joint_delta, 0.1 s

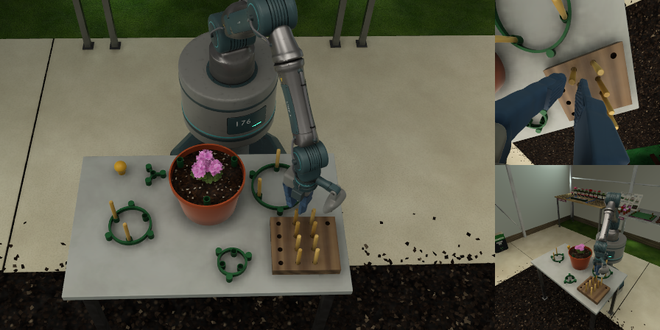R joints 3 38 99 -1 43 58, 596 -28 135, 0 -1 -100, 87 50 0, 19. Torso joints 28. Base. Camera 1368 -579 1657, -52 25 -82, 41 91 2

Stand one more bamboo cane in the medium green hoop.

R500507499500494500500 B500500500
